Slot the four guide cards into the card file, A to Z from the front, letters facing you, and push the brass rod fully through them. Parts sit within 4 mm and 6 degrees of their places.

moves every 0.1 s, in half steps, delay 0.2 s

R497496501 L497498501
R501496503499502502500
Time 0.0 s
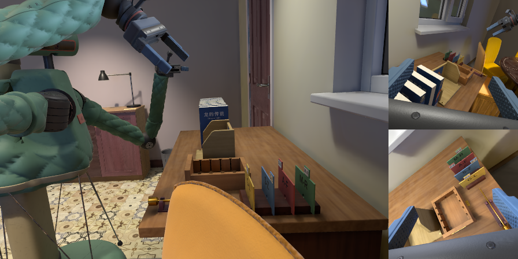C512 R491497414568573496467525409110e366509342 L479496585544507410410497456110e413605667

R504498505500504504495
R512502507500508512500
R523508508500512521489
R533512512499516527500
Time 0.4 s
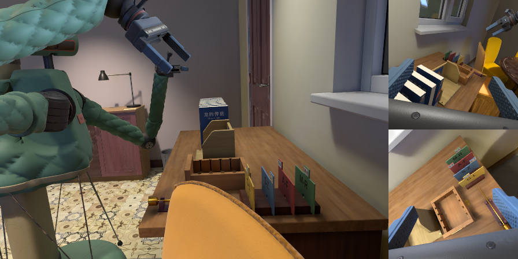C512 R492497414565576494464524410105e371508342 L478496585544507410410497456110e413605667

R540512511499520530495
R539514508499522530500
R539516508499524530500
R528512507499518522500
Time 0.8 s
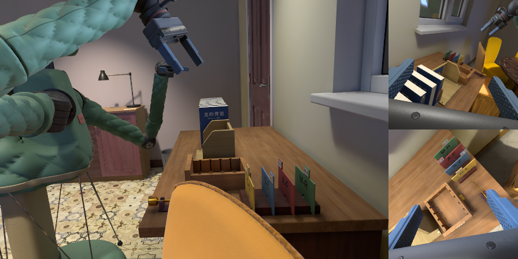C512 R501501416544589485446513417094e398514345 L479496585544507410410497456110e413605667

R513504505499510511500
R497496501
hold
L496496502
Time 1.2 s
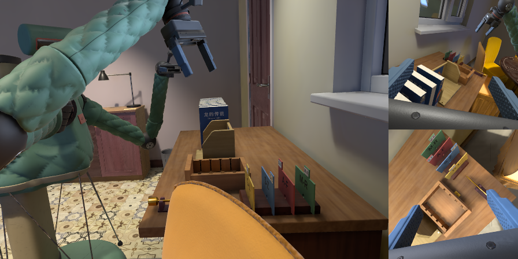C512 R504502416536592482440509421094e413521349 L479496585544507410410497456110e413605667

hold
hold
hold
hold
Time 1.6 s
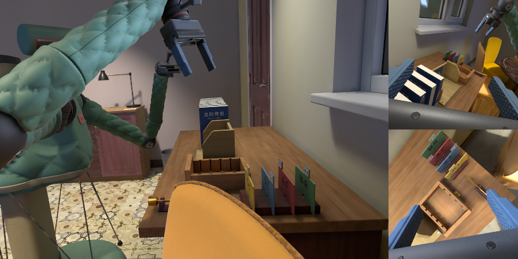C512 R505502417536591482440509421094e414521349 L479496586544507410410497456110e413605667

hold
hold
hold
hold
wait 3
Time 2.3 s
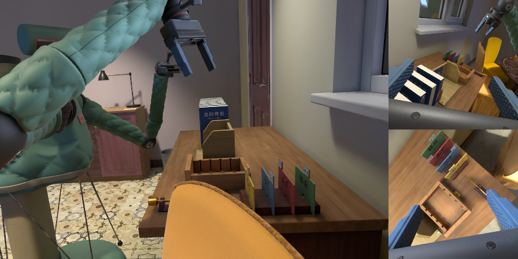C512 R504502417536591482440509421094e413521349 L479496586544507410410497456110e413605667

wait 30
R506502501500504504494e526510510
R524512502499514513500e522460510 Le499502497
R543524501499524522488e524430514
R556532495499536530500e526400519
R575546490498548536492e540378530
R594560480497562542500e550360538
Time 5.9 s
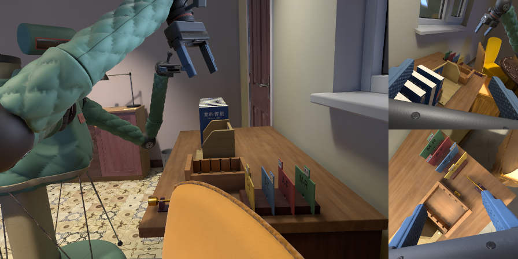C512 R507504417533593482438507422080e417522350 L479496585544507410410497456110e413605667

R613574468494574543491
R629592452491588543500
R642608433488600541489
R651626413485610538500
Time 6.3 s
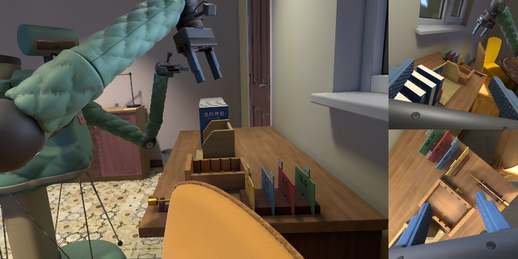C512 R513510421525595483434505425063e422520352 L479496586544507410410497456110e414605667

R659644395482618531489e562334556
R661660375478624522500e559346554
R656672359476626514490e554362551
R647682347475622504500e548384548
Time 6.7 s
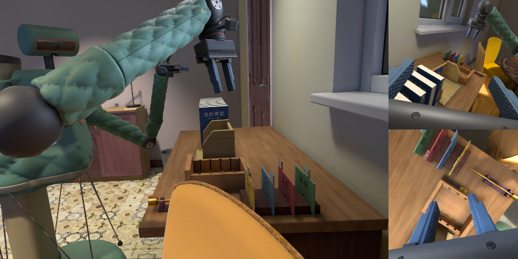C512 R526521421512597480420497440041e430513356 L479496586544507410410497456110e413605667

R629678346476610493491e542412543
R602652365478586485500
R568610405485556482497
R532558461492524486500e524512511
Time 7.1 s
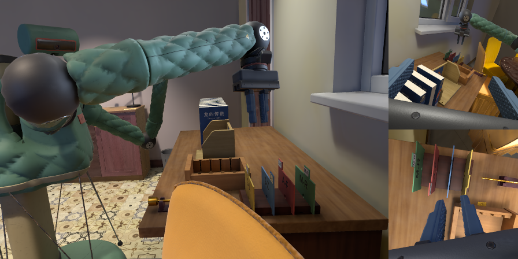C512 R548548402496595468400494492022e436500362 L479496586544507410410497456110e414605667

R508522493496508491500e518522505
R501510498
hold
hold
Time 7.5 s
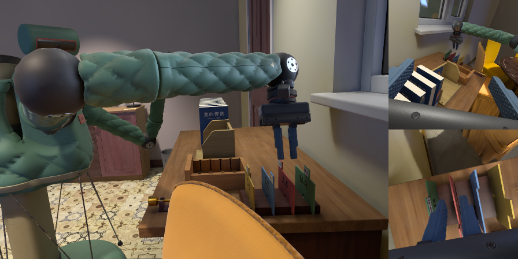C512 R552557396498594465400500505019e437503362 L478495585544507410410497456110e413605667

hold
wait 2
R496492502
hold
R496492502
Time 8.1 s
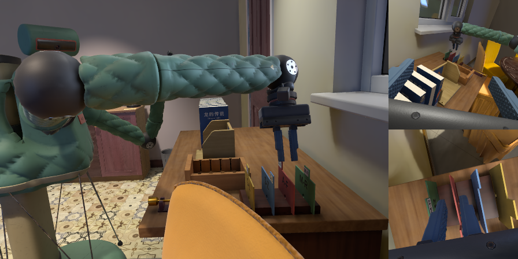C512 R552557396499594465400500504019e437503362 L479496585544507410410497456110e413605667

hold
hold
R497498501
R497506501
R497518501e513514505
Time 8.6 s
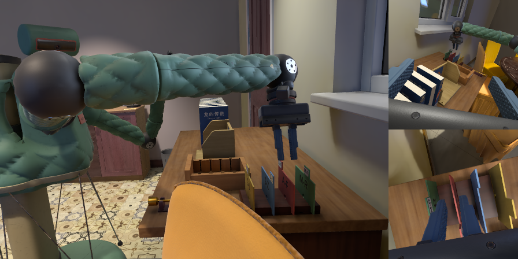C512 R552557396499594465400500504019e437503362 L479496586544507410410497456110e413605667

R497540501e514528503
R497556501e512532502
R497558501e516530504
R497550501e511522504
